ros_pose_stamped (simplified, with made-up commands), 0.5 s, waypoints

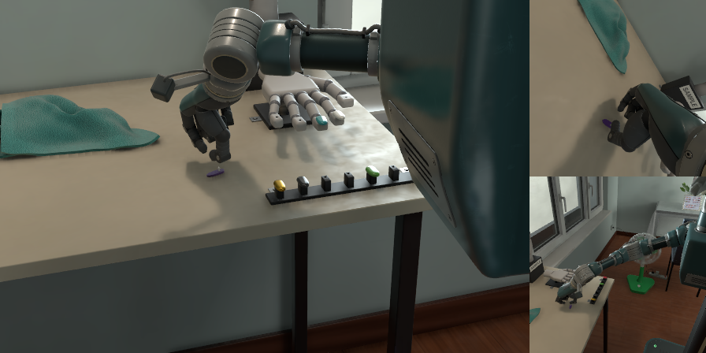R 608 203 24, 3 -14 -99, 91 40 -3, 9, tips 18 29 107, 18 64 108, 7 43 74, -10 40 66, -21 39 60. Base. Camera -444 301 534, 88 -15 -46, -17 -98 -2
pose: {position: {x: 0.6079, y: 0.2032, z: 0.0239}, orientation: {x: 0.544, y: 0.836, z: -0.049, w: 0.051}}
gripper: {position: 0.0093}
thumb: {thumb_x: 0.0178, thumb_y: 0.0295, thumb_z: 0.1067}
index: {index_x: 0.0175, index_y: 0.0643, index_z: 0.1082}
middle: {middle_x: 0.0067, middle_y: 0.0433, middle_z: 0.0736}
ring: {ring_x: -0.0101, ring_y: 0.0401, ring_z: 0.0657}
little: {little_x: -0.0211, little_y: 0.0389, little_z: 0.0597}
base: {forward: 0.0000, left: 0.0000, turn_left: 0.000}

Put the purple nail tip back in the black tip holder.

pose: {position: {x: 0.6035, y: 0.2001, z: 0.0160}, orientation: {x: 0.562, y: 0.824, z: -0.060, w: 0.034}}
gripper: {position: 0.0020}
thumb: {thumb_x: 0.0178, thumb_y: 0.0345, thumb_z: 0.1067}
index: {index_x: 0.0185, index_y: 0.0593, index_z: 0.1082}
middle: {middle_x: 0.0067, middle_y: 0.0433, middle_z: 0.0738}
little: {little_x: -0.0207, little_y: 0.0389, little_z: 0.0598}
base: {forward: 0.0000, left: 0.0001, turn_left: 0.000}
